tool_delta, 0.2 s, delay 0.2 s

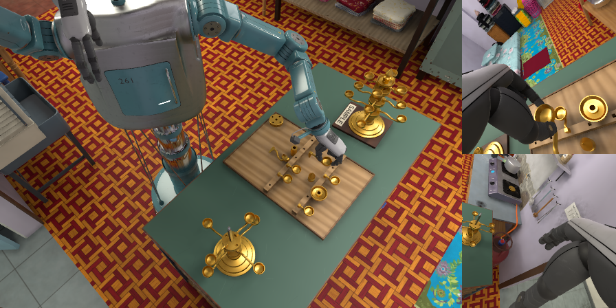R -331 484 579, 0 100 0, 15 0 -99, 96, tips 15 -12 123, 21 106 124, 4 106 125. L 255 942 569, -3 100 2, -89 -4 46, 16, tips 16 -24 124, 15 -67 125, 7 -45 63. Base. Camera 1939, -5 84 54, 100 7 0

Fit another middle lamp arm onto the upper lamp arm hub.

R500500500500500500500 L617501474501501500485t501483495i503519494m500500500 B500500500
